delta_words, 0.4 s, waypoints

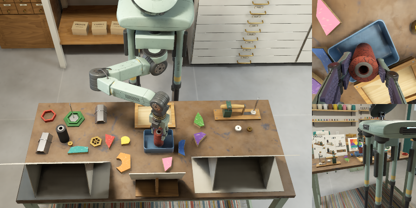R 25 1448 972, 0 100 0, -88 0 47, 48. Base. Camera 1551, 1 78 62, 100 -1 0

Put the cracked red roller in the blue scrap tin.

R down 10 away 1 tipaway 0 open 14 B500500500
